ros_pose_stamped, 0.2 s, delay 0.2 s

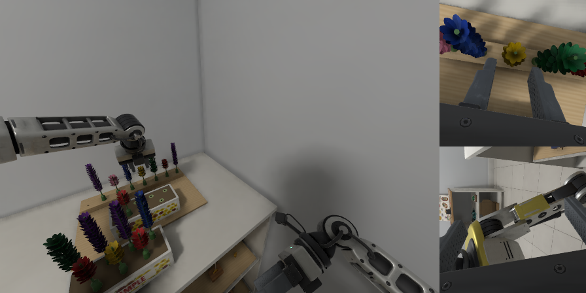R 270 -90 51, -30 85 -43, 50 -24 -83, 110. L 614 293 136, 39 25 -89, 54 -84 0, 37. Base. Camera 132 -2 456, 90 -2 -44, -3 -100 0
right_pose: {position: {x: 0.2704, y: -0.0896, z: 0.0514}, orientation: {x: -0.788, y: -0.306, z: -0.015, w: 0.534}}
right_gripper: {position: 0.1100}
left_pose: {position: {x: 0.6137, y: 0.2927, z: 0.1360}, orientation: {x: -0.933, y: -0.271, z: -0.228, w: 0.066}}
left_gripper: {position: 0.0369}
base: {forward: 0.0000, left: 0.0000, turn_left: 0.000}

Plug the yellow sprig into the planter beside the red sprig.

right_pose: {position: {x: 0.2705, y: -0.0897, z: 0.0514}, orientation: {x: -0.788, y: -0.307, z: -0.015, w: 0.533}}
left_pose: {position: {x: 0.6343, y: 0.3059, z: 0.1038}, orientation: {x: -0.933, y: -0.271, z: -0.229, w: 0.068}}
base: {forward: -0.0002, left: -0.0001, turn_left: 0.000}
